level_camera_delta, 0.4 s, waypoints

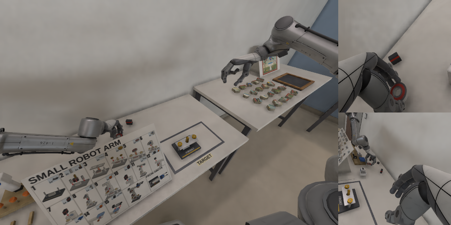R 308 284 557, -23 96 -14, -93 -18 31, 38, tips 14 23 134, 25 78 135, 7 77 136, -11 43 72. L -301 579 456, 6 100 4, 2 4 -100, 38, tips 13 -18 134, 27 -72 136, 7 -73 136, -11 -47 60. Base. Camera 635, 0 66 75, 100 0 0

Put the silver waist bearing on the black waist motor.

R500500500500500500499t500500500m500501500r500500499 L502489502500500500485t501484498i498510497m500505498r500500500 B500500500
